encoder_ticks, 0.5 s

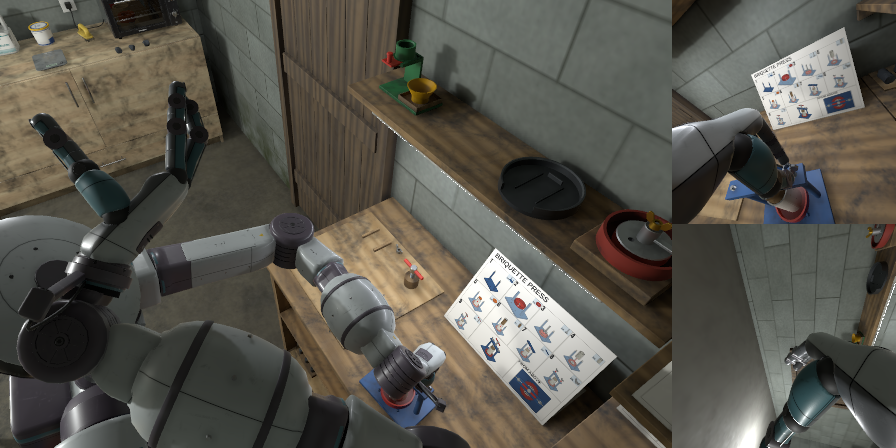R joints 124 31 -23 140 -128 83 6, 230 -13 1047, 1 80 60, 100 2 -5, 119, tips 21 -14 152, 30 130 154, 6 130 155. L joints 91 6 -88 94 42 -104 110, 670 -185 218, 3 -4 -100, -89 -45 -1, 2, tips 22 -42 153, 24 -74 155, 9 -55 79. Torso joints 541. Base. Camera 249 -516 1331, 31 61 -73, 89 -46 -1
3453,2400,1789,3645,590,2988,2120,119,21,-14,152,30,130,154,6,130,155,3085,2121,1046,3121,2527,867,3303,2,22,-42,153,24,-74,155,9,-55,79,541,0,0,2048

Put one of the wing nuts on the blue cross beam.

3453,2401,1789,3646,591,2988,2120,119,21,-14,152,30,130,154,6,130,155,3080,2121,1043,3118,2522,871,3303,0,23,-53,150,26,-62,152,9,-55,79,541,0,0,2048
